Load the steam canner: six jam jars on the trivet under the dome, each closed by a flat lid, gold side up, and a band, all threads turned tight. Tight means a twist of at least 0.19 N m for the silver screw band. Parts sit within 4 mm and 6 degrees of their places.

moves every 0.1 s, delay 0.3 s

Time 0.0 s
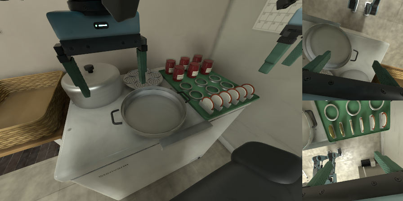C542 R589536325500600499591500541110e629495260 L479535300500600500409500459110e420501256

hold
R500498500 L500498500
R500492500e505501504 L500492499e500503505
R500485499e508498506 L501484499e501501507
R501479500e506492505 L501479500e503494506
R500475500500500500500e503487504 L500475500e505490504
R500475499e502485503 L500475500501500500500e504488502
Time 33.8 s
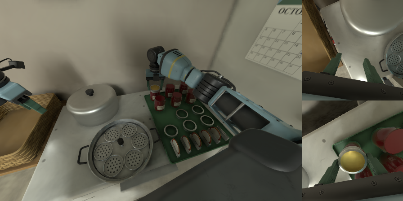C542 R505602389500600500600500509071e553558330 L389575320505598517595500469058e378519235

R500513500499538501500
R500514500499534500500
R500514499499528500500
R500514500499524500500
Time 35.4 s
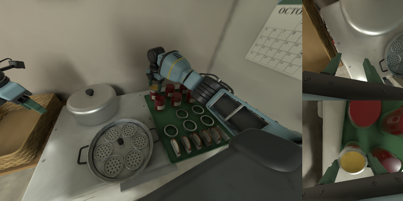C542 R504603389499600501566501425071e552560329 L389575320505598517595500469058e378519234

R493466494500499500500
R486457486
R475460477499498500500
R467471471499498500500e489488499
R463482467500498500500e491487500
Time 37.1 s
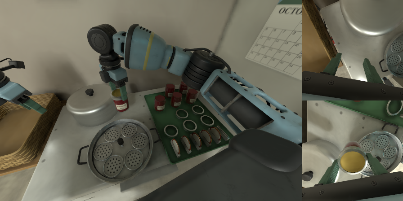C542 R461574336501600500573499432071e535535326 L389575319505599516595500469058e378519234

R489494478500499500500
R495497490
R499498497
hold
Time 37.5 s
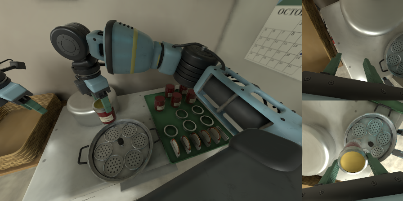C542 R453572319500600500574500433071e528533323 L389576320505598517595500469058e378519235

hold
hold
R501506501
R501515501
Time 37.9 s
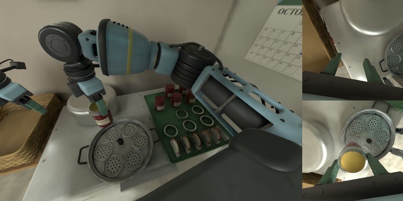C542 R452572318500600500574500433071e527533323 L389576320505598517595500469058e378519235

R501527501
R501535501
R501539500
R500537500e504518503
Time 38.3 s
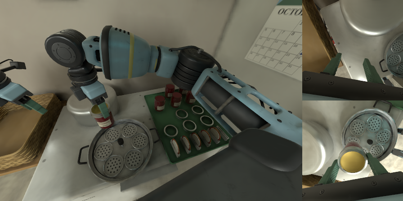C542 R452579318500600500574500433071e528537324 L389576320505598517595500469058e378519235

R500528500e502512502
R500518500e502509501
R500510499e500506500
R500508499e500504500
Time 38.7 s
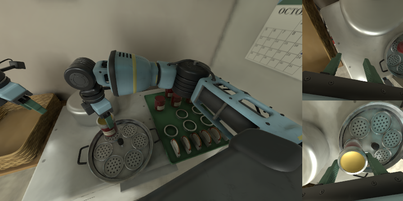C542 R453594318500600500574500433071e529544324 L389575319505599516595500469058e378519234

hold
hold
R500502500499500500513
hold
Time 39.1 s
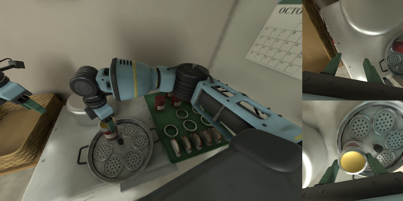C542 R452597318500600500574500433071e529546325 L389575319505598517595500469058e378519234

hold
hold
R500498500
R501490500
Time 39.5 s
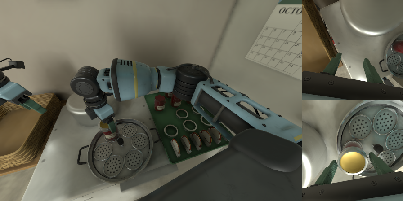C542 R452598318500600500574500433084e529547325 L389575319505598517595500469058e378519234

R501481500
R506473501501496499500
R515470502502491498496
R534482506504485498500
R552497510505479497500e545493513
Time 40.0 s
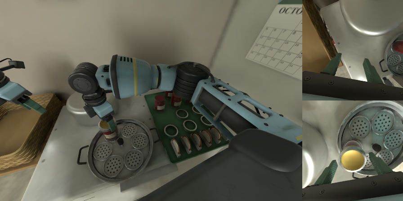C542 R453592318500600500575500434084e530543325 L389575319505598517595500469058e378519234

R560505511506474496500
R560506511507471497500
R559508511508469497500
R559508511509467498500
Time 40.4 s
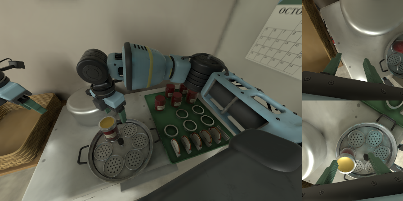C542 R470586321503600507590500456080e547540330 L389575320505598517595500469058e378519234

R558507509509465499500e570502493
R557507507510464500500e575502485
R555506505510465502500
R552507503509465503500
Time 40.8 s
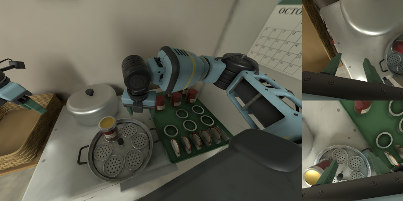C542 R496590326499598520600501504080e576542330 L389575320505598517595500469058e378519234

R549505502508467504500
R546505500507469504500
R544504499506470505500
R540504498504473505500
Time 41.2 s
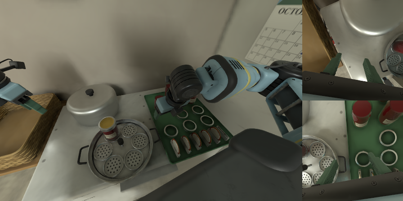C542 R520593328481594529584501555080e611545314 L389576320505598517595500469058e378519234

R538504497504476504500
R537504496503477504500
R537504495502477505500e523499449
R537504494502477506500e517500453
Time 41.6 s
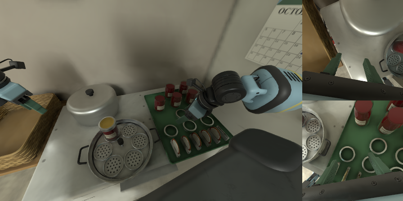C542 R538594327462589523553501585080e634546288 L389575320505598517595500469058e378519235

R539504493503477506500e512502458
R541504492502478505500e509505464
R543504492501478505500e505506473
R545510491500477506500e503504481
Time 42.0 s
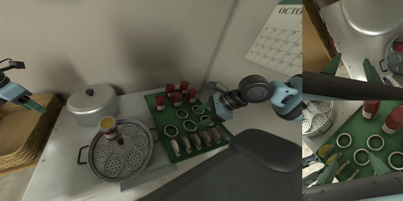C542 R555596324448585511521501598080e643545266 L389575319505599516595500469058e378519234

R546516491500476506500e501504491
R535519493500480504500e500503500
R517521496499487502500
R504516498499493501500
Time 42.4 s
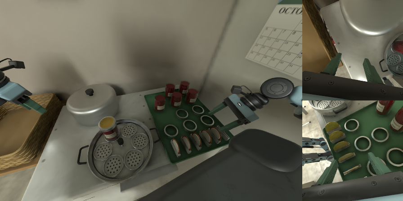C542 R574599321439579492488500599080e644548258 L389575320505598517595500469058e378519234

hold
hold
R499501500
R494507498
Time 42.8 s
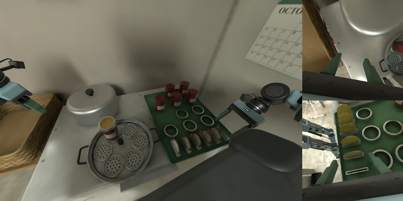C542 R581606319438576481471501596080e644548260 L389575319505598517595500469058e378519234

R489513497
R487515497
R488514496
R490512497
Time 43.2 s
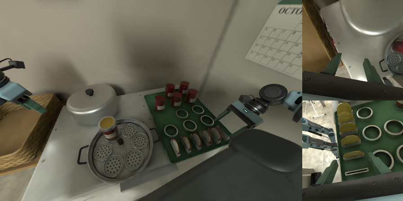C542 R579608318439577481471501596080e644548261 L389575319505598517595500469058e378519234

R492509498
R496505499
hold
hold
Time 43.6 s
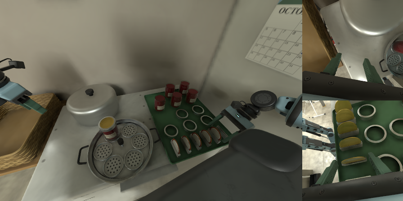C542 R575614317439577481471501596080e643548264 L389575319505598517595500469058e378519234

R500500500500500500482
hold
hold
hold
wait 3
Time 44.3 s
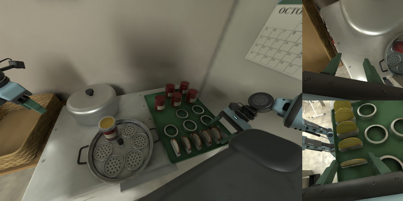C542 R574615317439577481471501596080e643548264 L389575319505598517595500469058e378519234

hold
R500500500500500500497
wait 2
R500490500
R500479500
R499471501501498498500
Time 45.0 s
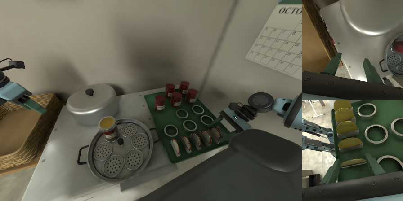C542 R574615317439577481471501596065e643548264 L389575319505598517595500469058e378519234

R497468504502495494500e499501505
R488475517506486485500e492500535
R479487531511476477500e481497565
R475495539516472473500
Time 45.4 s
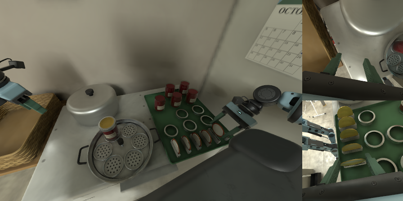C542 R573604318443580480467500595065e643548263 L389575320505598517595500469058e378519235

R476498541520471473500
R477498539523471475500
R477497539525471478500
R476497540528471481500
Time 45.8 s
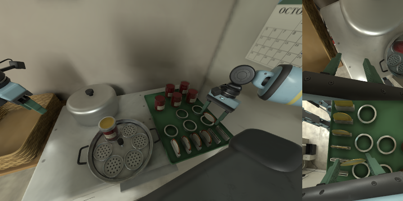C542 R564600333484598486433500574065e632546291 L389575319505599516595500469058e378519234

R474496542530471484500e477497525
R472494543532470488500e483498517
R469493544532470492500e486501512
R466493544531473495500
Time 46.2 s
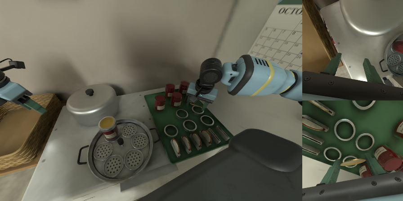C542 R553599351511595528407500538065e619545308 L389576320505599517595500469058e378519235

R465491543528476498500
R474496532519482500500
R483498520511489501500
R493499510
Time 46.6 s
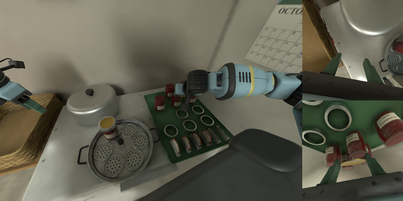C542 R538595371498572569400500497065e613546313 L389575320505598517595500469058e378519234

R499500503502499500500
hold
hold
R500501499
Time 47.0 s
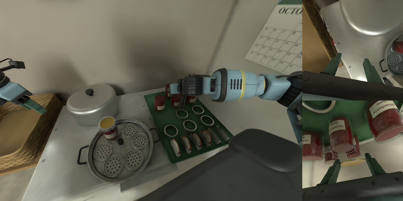C542 R533594376491564576401500488065e612547314 L389575320505598517595500469058e378519234

hold
R499501505
R499503516499500500500
R497505528
R496507539499500500500
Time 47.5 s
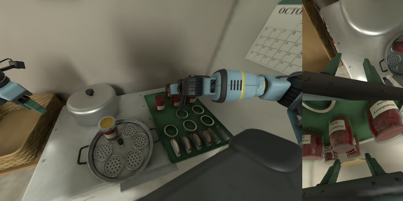C542 R533594377491564576401500488065e612547314 L389575320505598517595500469058e378519234

R496509539498500500500e484499511
R497511529e486500509
R498511517e490503506
R500513507e496504502
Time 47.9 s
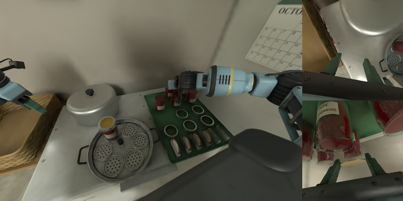C542 R532597392491566574401500488065e606548318 L389575319505598517595500469058e378519234

R500509503
R500504501
hold
hold
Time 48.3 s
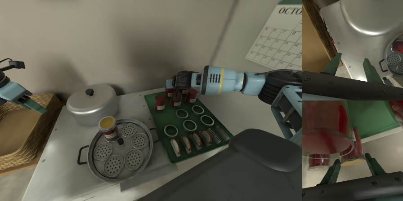C542 R531602397491566574401500488065e603549320 L389575320505598517595500469058e378519234

R500502500500500500514
hold
hold
hold
R500498499
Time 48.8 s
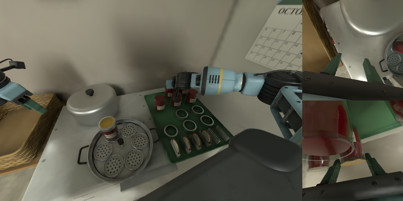C542 R531603397491566575401500488077e603550320 L389575320505598517595500469058e378519235

R500491499
R501484498499500500509
R503479489494500499500
R507480477488500498500
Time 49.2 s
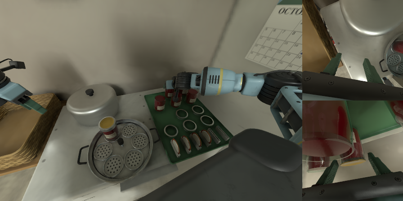C542 R531601397491566575401500488079e603549320 L389575320505598517595500469058e378519234

R513491461479500497500
R516504447470500497500
R517515442467500496500
R516523443467500496500e506499496
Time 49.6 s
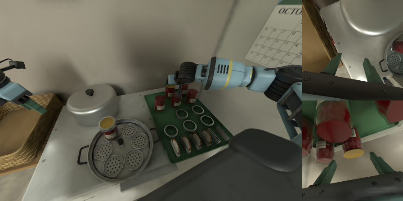C542 R534594387493579561401500488088e607544318 L389575320505598517595500469058e378519235

R514529449469500496500e503501498
R512530456473500497500
R509525469482500498500
R506518482490500499500
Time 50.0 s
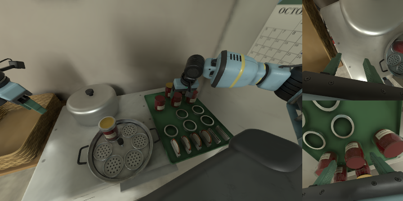C542 R541602362498598518401500487088e610543315 L389575319505599516595500469058e378519234

R503508492
R501503497
hold
hold
